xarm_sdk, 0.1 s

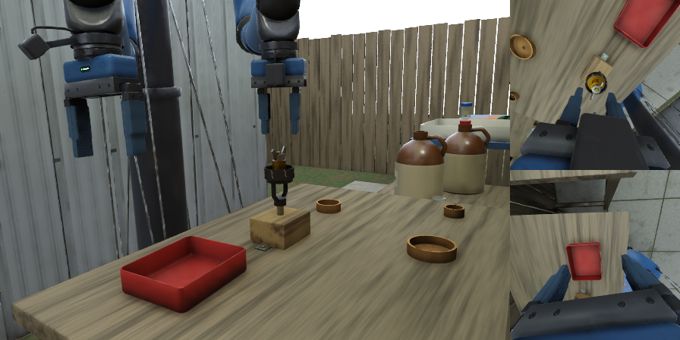R 412 -443 223, 8 -5 -100, -97 -25 -6, 94. L 474 -130 223, -1 0 -100, -89 -46 1, 45. Base. Camera 955 -736 303, -66 73 -20, 75 66 -4
right.set_servo_cartesian([411.7, -443.1, 222.7, -176.5, -3.6, -75.8])
right.set_gripper_position(850)
left.set_servo_cartesian([474.3, -129.8, 222.9, 179.6, -0.1, -62.4])
left.set_gripper_position(403)
base.move(0.0, 0.0, 0.0)

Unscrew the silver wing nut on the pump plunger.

right.set_servo_cartesian([411.4, -442.4, 223.2, -176.4, -3.6, -75.9])
left.set_servo_cartesian([473.8, -129.2, 222.6, 179.6, -0.1, -62.4])
base.move(0.1, -0.1, 0.0)
